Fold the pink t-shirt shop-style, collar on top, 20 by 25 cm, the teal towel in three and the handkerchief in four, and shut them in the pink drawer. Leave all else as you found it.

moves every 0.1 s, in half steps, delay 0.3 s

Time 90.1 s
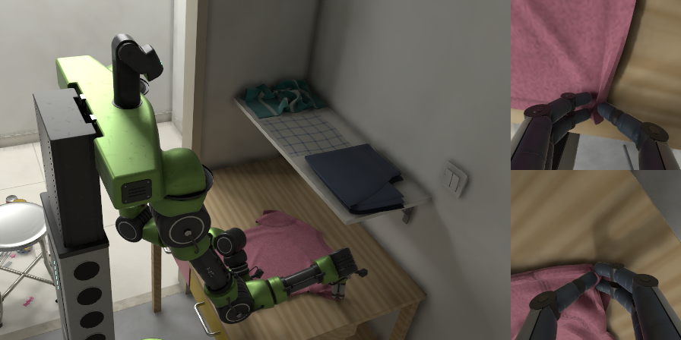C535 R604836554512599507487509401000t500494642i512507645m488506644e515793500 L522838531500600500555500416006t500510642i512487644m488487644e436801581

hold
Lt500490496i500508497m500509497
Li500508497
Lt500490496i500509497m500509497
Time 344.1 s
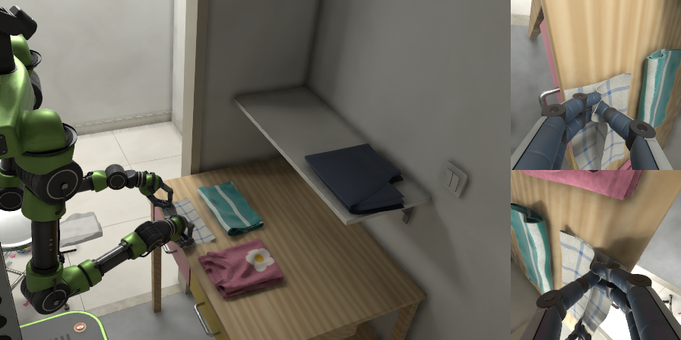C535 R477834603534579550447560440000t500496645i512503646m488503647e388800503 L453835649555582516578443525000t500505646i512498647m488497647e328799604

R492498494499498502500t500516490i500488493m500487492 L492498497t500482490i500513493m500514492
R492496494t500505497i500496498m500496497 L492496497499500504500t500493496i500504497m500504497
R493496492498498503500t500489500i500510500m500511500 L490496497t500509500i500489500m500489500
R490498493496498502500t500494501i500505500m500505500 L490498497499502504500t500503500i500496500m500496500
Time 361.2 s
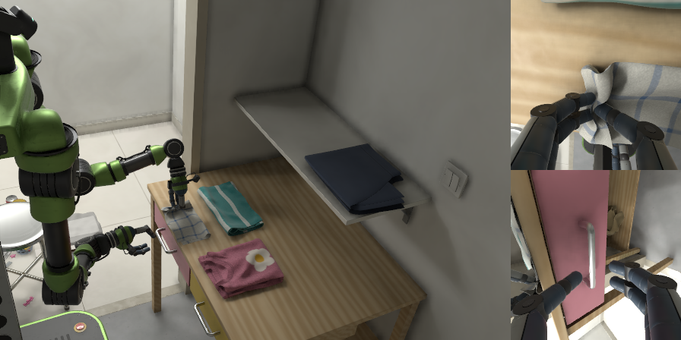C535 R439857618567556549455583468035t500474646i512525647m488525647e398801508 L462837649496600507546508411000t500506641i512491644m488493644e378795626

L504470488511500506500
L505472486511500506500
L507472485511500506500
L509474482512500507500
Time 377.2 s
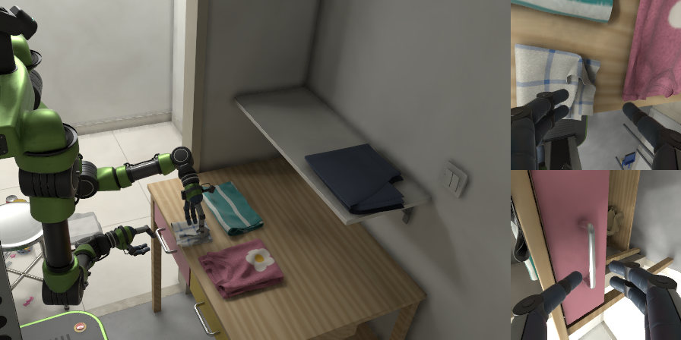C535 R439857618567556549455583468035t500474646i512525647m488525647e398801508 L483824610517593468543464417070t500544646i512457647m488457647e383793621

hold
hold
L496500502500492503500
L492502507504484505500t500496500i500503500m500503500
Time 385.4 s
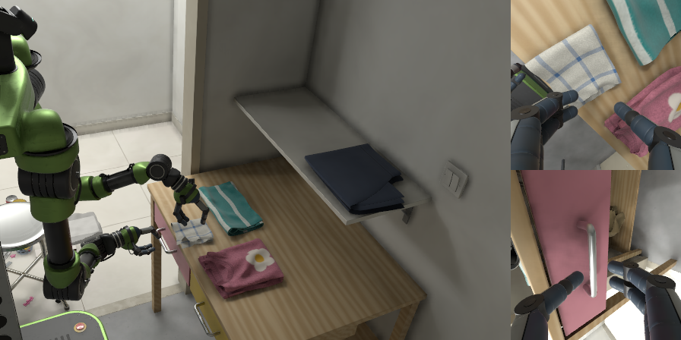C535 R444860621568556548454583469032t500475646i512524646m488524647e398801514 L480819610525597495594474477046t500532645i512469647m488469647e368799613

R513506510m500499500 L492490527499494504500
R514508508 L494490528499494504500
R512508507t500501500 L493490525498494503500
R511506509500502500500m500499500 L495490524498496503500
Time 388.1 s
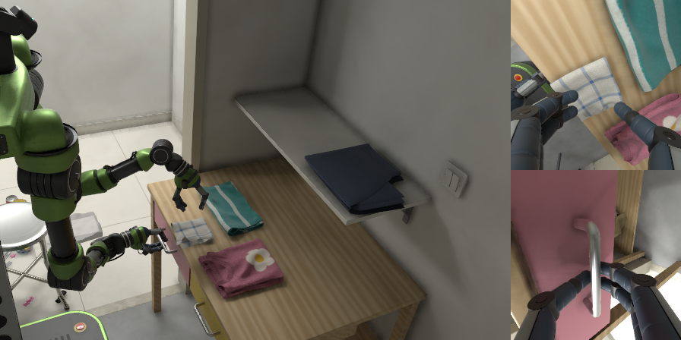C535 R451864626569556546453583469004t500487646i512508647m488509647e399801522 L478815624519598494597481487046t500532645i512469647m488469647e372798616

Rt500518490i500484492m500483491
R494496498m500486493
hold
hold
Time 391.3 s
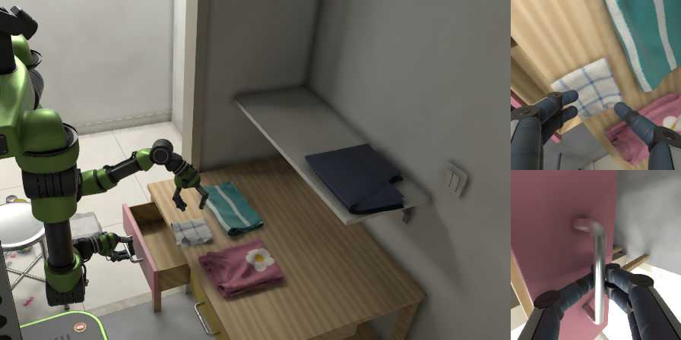C535 R423865612562565543446576464000t500498642i512502644m488502645e400801509 L477815624519598494597481487046t500532645i512469647m488469647e372798616

R463498479496500505500
R465498480496500505500
R465498480496498505500
R465498480496498505500
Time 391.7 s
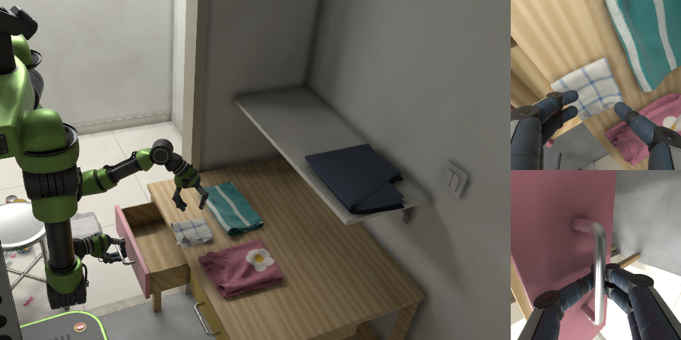C535 R417865609560568542444573461000t500498642i512502644m488502645e401801507 L477815624519598494597481487046t500532645i512469647m488469647e372798616

R465498480496498505500
R466498482496500505500
R469498481
R472498484498500503500
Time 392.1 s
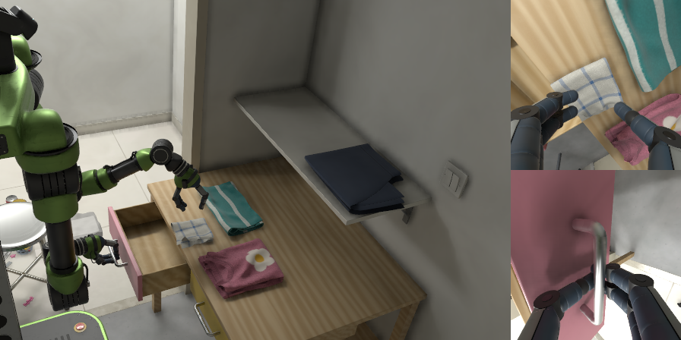C535 R411865606558570541442571460000t500498642i512502644m488502645e402801506 L477815624519598494597481487046t500532645i512469647m488469647e372798616

R472498484498498503500
R474498485498498503500
R475498486498500503500
hold
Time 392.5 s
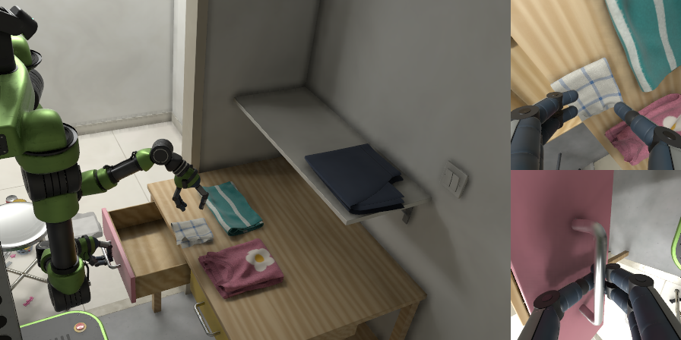C535 R406865603556572540441569458000t500498642i512502644m488502645e403801506 L477815624519598494597481487046t500532645i512469647m488469647e372798616

R489498494499500502500
hold
hold
hold
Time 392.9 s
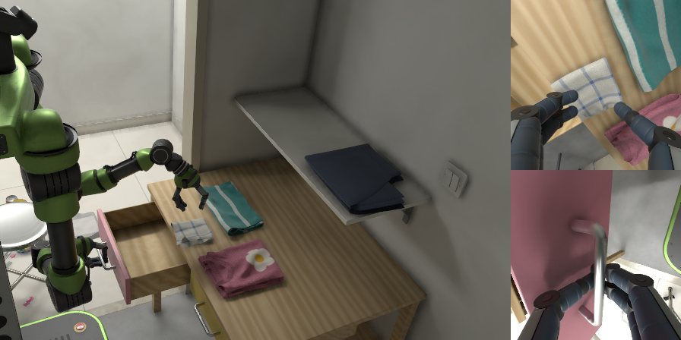C535 R402866601555574539440567457000t500498642i512502644m488502645e403801506 L477815624519598494597481487046t500532645i512469647m488469647e372798616

R491498496t500514492i500488494m500488493
R486498492500498500500t500512494i500490496m500490495
R482498491499498502500t500510495i500492496m500491495
R479498489t500509496i500492497m500492496
R477498487499498502500i500493497
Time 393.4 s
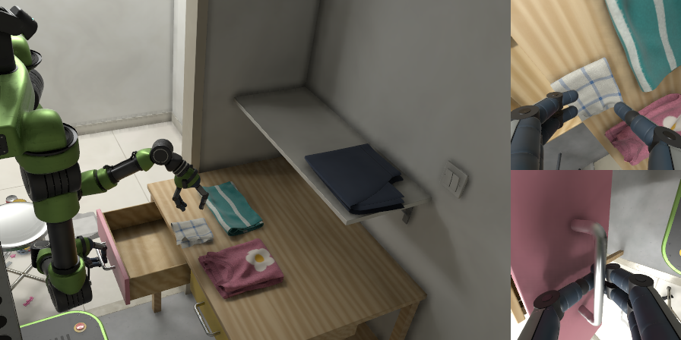C535 R402866601554574539439567457000t500498642i512502644m488502645e403801506 L477815624519598494597481487046t500532645i512469647m488469647e372798616

R475498486t500509496m500493497
R475498486499498502500t500509496
R474498488499498502500
R474498488499498502500t500509496i500494497
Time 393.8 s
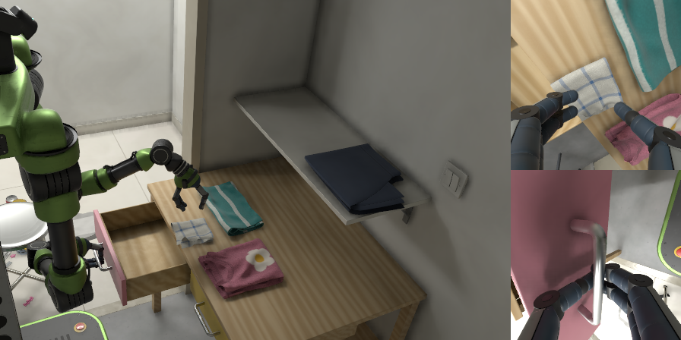C535 R399866599553575539439566456000t500497643i512502645m488502645e404801506 L477815624519598494597481487046t500532645i512469647m488469647e372798616

R477498487499496502500
R479498489
R482498491499498502500
R486498492
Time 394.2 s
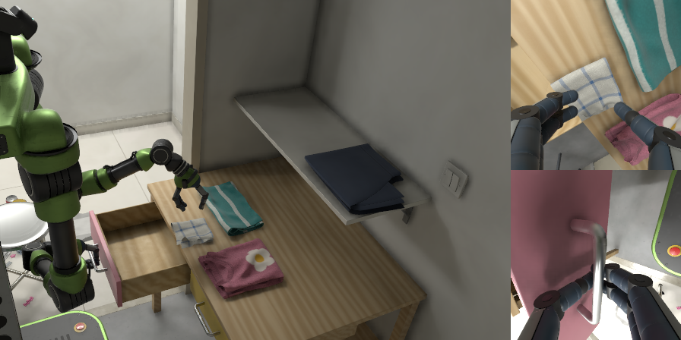C535 R395866597552576539439565455000t500496643i512502645m488502645e404801506 L477815624519598494597481487046t500532645i512469647m488469647e372798616

R491498496
hold
hold
Rm500493497
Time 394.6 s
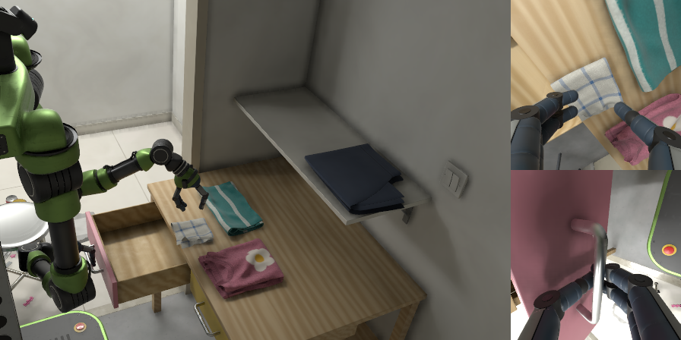C535 R392866596551576539439565454000t500496643i512502645m488502645e405801506 L477815624519598494597481487046t500532645i512469647m488469647e372798616

B499500500
B498500500
B496500500
B494500500
B493500500
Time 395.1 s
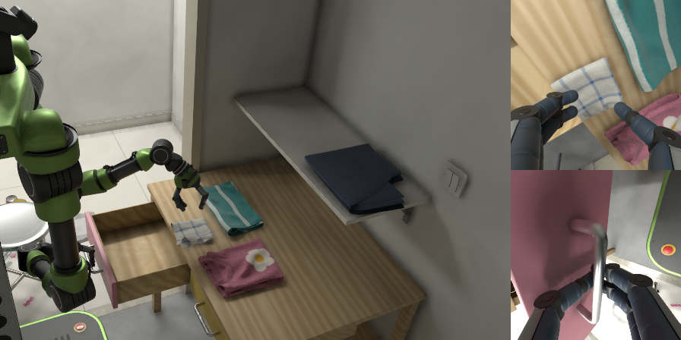C535 R392866596551577539439564453000t500496643i512502645m488502646e405801506 L477815624519598494597481487046t500532645i512469647m488469647e372798616

B492500500
B491500500
B491500500
B490500500
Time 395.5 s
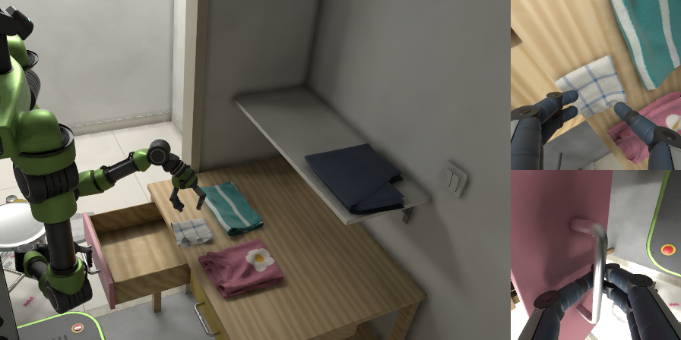C535 R389866595551576539439564454000t500496643i512502645m488502646e403801505 L475815622519598494597481487046t500532645i512469647m488469647e370798615

B490500500
B490500500
B490500500
B491500500
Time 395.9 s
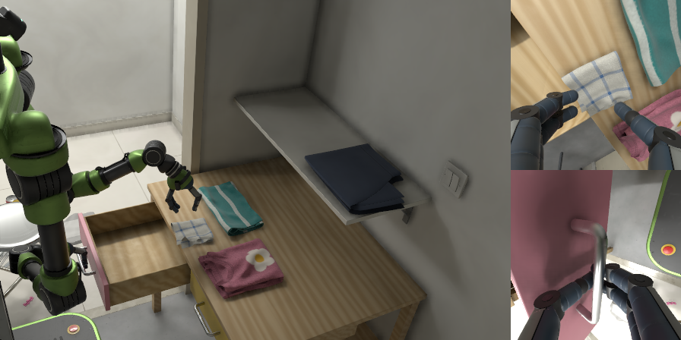C535 R385866593551577539439564453000t500496643i512502645m488502646e399801503 L471815621519598494597481487046t500532645i512469647m488469647e366798613

B492500500
B493500500
B495500500
B496500500
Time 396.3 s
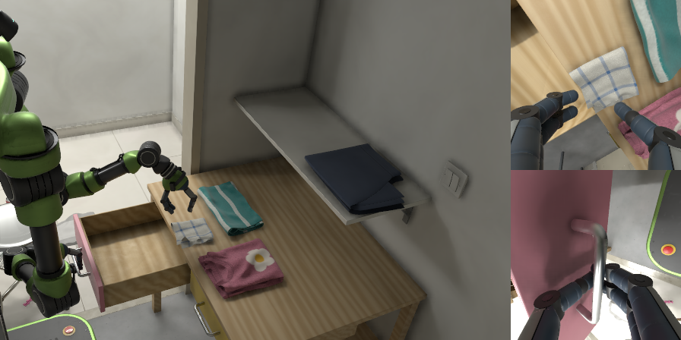C535 R382866591551576539439564454000t500496643i512502645m488502646e395801501 L467815619519598494597481487046t500532645i512469647m488469647e362798611

hold
B498500500
B490500500
B477500500
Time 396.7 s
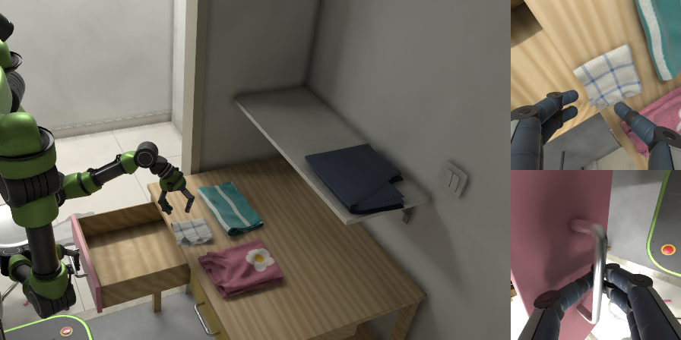C535 R380866590551577539439564453000t500496643i512502645m488502646e393801500 L466815618519598494597481487046t500532645i512469647m488469647e360798610

B469500500
B473500500
hold
hold
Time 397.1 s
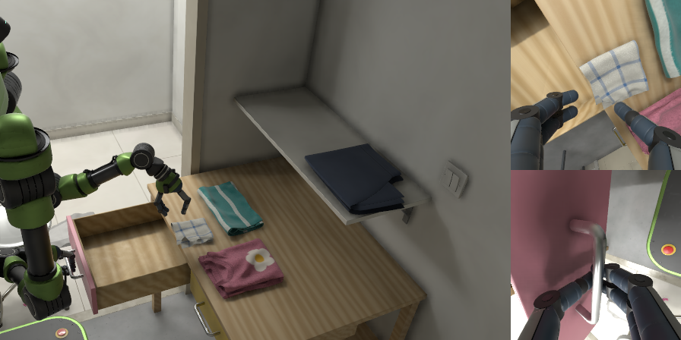C535 R375866587551577539439564453000t500496644i512502645m488502646e389801498 L461815615518598494597481487046t500532645i512469647m488469647e356798607

hold
Ri500494498m500494497
Rt500509495i500496498m500495497
Rt500509496
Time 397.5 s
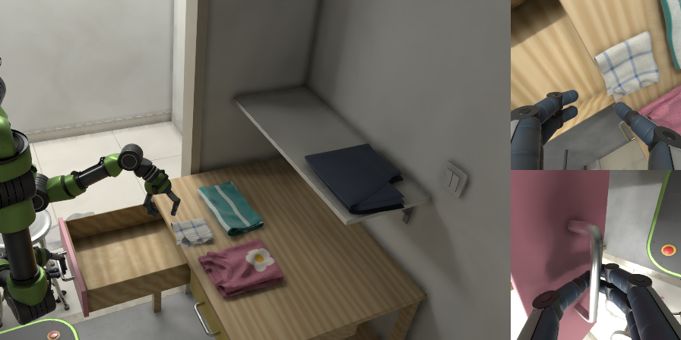C535 R370866584551577539439564454000t500494645i512501645m488501645e382801494 L455815612519598494597481487046t500532645i512469647m488469647e349798604

Ri500495497
Rt500512495i500494498m500494497
Rt500512494
hold
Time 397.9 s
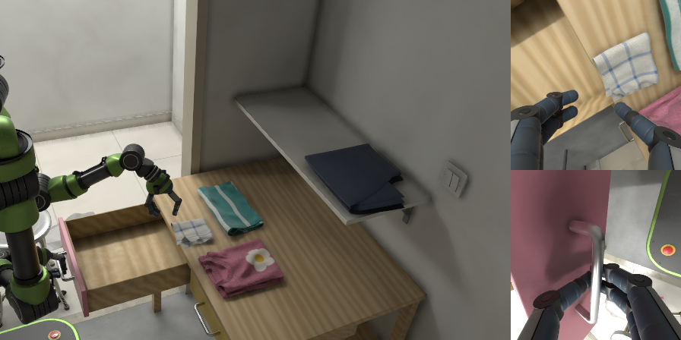C535 R370866584551576539439564453000t500494645i512501645m488501645e383801495 L455815612519598494597480487046t500532645i512469647m488469647e350798604

Ri500493497m500493497
hold
R498500499t500509496i500495498m500495498 Li500499500m500499500
R497500500500498500500t500503499i500498499m500498499 L504500501500502500500
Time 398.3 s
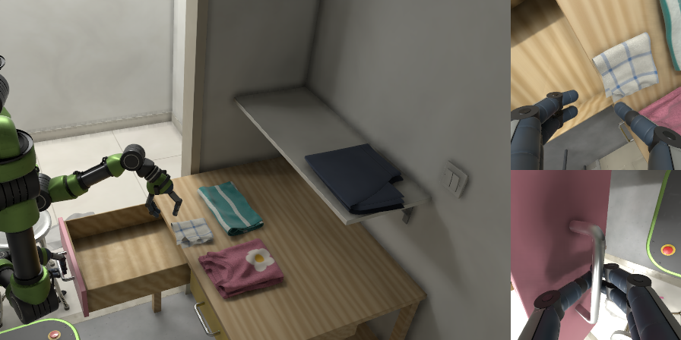C535 R370866584551577539439564453000t500495645i512501645m488501645e383801495 L455815612519598494597481487046t500532645i512469647m488469647e350798604

R497498500500496500500t500499500i500501500m500501500 L510500503502504501500
R496498502500494500500t500495500i500507500m500507500 L516500505502506501500
R496498502500492500500t500487500i500513501m500513501 L516500505502508501500
R494498501t500485500i500514501m500514501 L516502505502508501500
R494498501500494500500t500489500i500513501m500513501 L516500505502508501500
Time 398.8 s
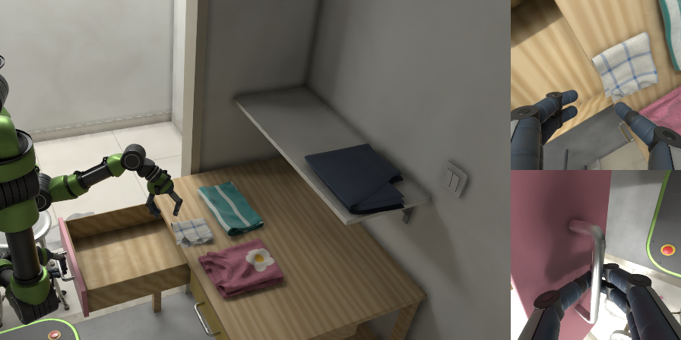C535 R370866584550577540440564453000t500493645i512502645m488502646e383801494 L456815613519598494597481486047t500532645i512468647m488469647e351798605

R494498501500494500500t500495500 L519500505502506501500
R494498501500492500500 L519502505502508501500i500501500m500501500
R494498501501492498500 L521502506502508501500
R494498501501492498500i500501500m500501500 L521502506502508501500
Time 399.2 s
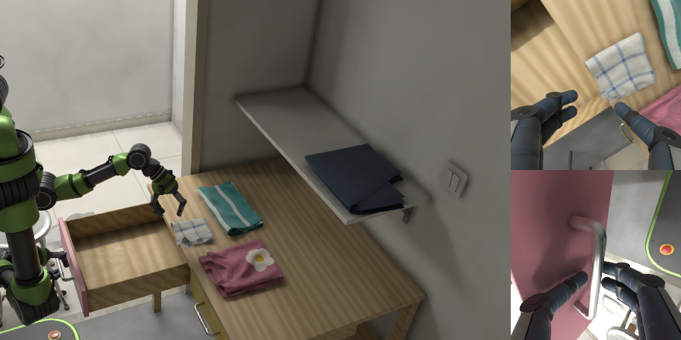C535 R369865585549577542441564450019t500480645i512515646m488516646e384801494 L460815614517598495597482481047t500532645i512468647m488468647e354796606

R493498500500494500500 L520502507500508503500
R493498500500494500500 L521502506502510504500
R494498498500494500500 L520502507503510502500
R494498498499494502500t500499500i500501500m500501500 L521502506503510502500
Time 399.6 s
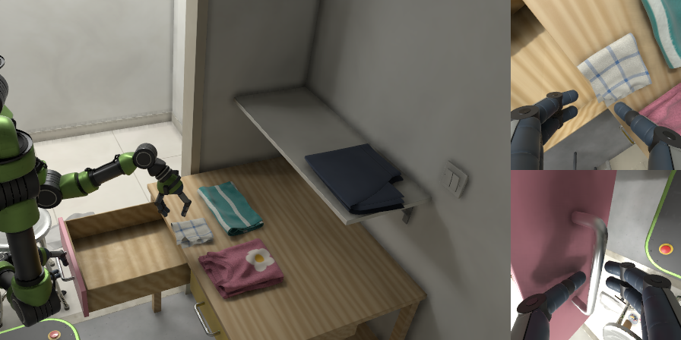C535 R368865585547576544444565448024t500478645i512520646m488520647e385800493 L464816615516599495596483477046t500532645i512469647m488469647e359795607

R492494497496492502500 L519504505502508501500
R491490498495492504500i500502500m500501500 L521504506502510501500
R490484497494492505500i500501500m500501500 L521504506502510501500
R488480499495492506500t500499500i500501500m500501500 L521504506503510502500
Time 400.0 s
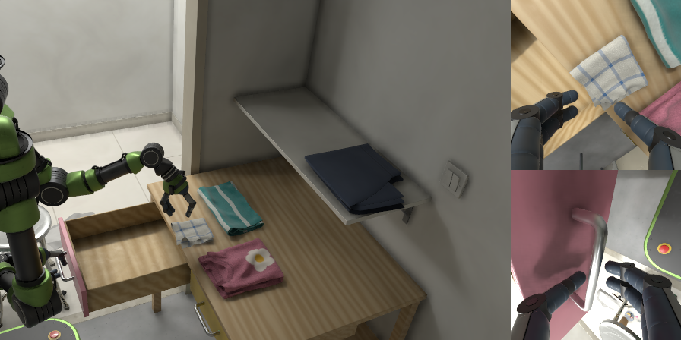C535 R367865585545577546446564445025t500478645i512520646m488520647e386800492 L467817616513599495595486471046t500532645i512469647m488469647e364793608

R488476496495492506500 L521504506503510502500t500499500
R490474497495492504500 L521504506503510502500
R491472498495492504500 L520504507502510501500
R494470498495494504500i500501500m500501500 L518506506500512503500
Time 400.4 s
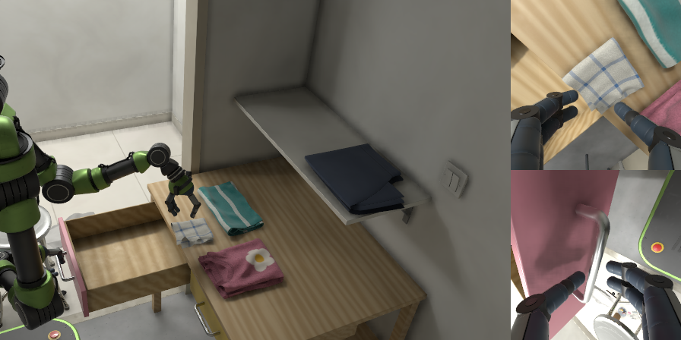C535 R365863585540580545447561440027t500477645i512522646m488521647e388800490 L472818617512599496593487465046t500532645i512469647m488469647e368790609

R500466497496496505500 L518506506500512503500
R504460495498500503500t500499500i500501500m500501500 L519504505503512502500
R508452493 L519504505503510502500
R512446491497502500500 L516506505503510502500
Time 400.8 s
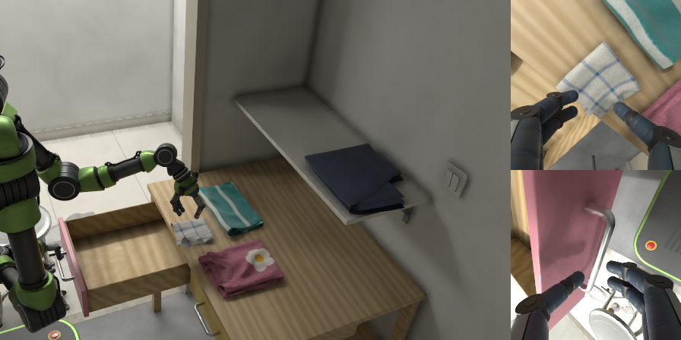C535 R364858584536582544448557436028t500477645i512522646m488522647e390799487 L475819618510599496590490458046t500532645i512469647m488469647e373788610

R517442491 L516506505502510501500
R519440492499502502500t500499500i500501500m500501500 L516506505502512501500
R521442489 L515506504503512502500
R523448490499504502500 L514506505503512502500
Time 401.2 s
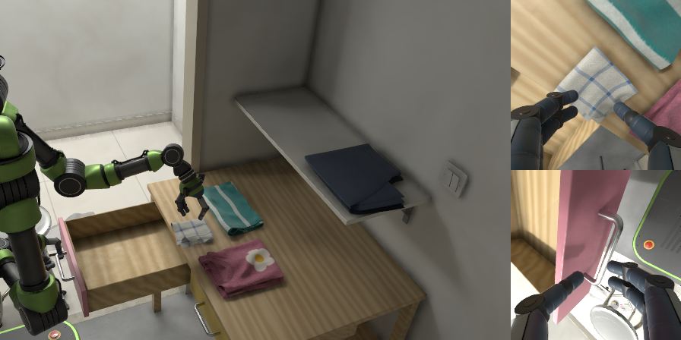C535 R365850583535584543447555435030t500476645i512523647m488523647e392798484 L479820620507600497587492452046t500532645i512469647m488469647e377785612

R523458490 L512508504502512504500
R524470491i500501500m500501500 L512506504502512504500
R525480494502504497500 L510508503503512502500t500496500i500503500m500503500
R528488496504508495500 L510506503502512501500t500500501i500501500m500501500
